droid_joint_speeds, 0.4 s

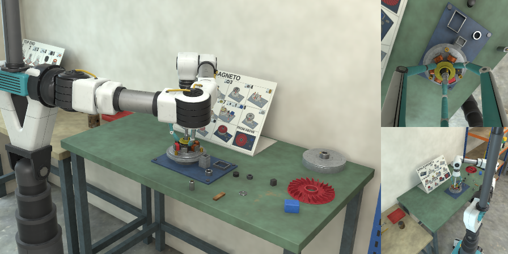R joints 86 82 -76 111 -89 96 37, 417 -382 91, 0 0 -100, -99 13 0, 51, tips 0 -31 199, 28 17 199, -28 17 199. Torso joints 314. Base. Camera -922 -1222 791, 79 49 -38, 53 -85 1

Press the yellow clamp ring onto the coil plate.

[0.00, 0.00, 0.00, 0.00, 0.00, 0.00, 0.00, 0.68, 0.000, -0.020, 0.001, 0.026, 0.013, 0.003, -0.023, 0.013, 0.003, 0.000, 0.000, 0.000, 0.000]
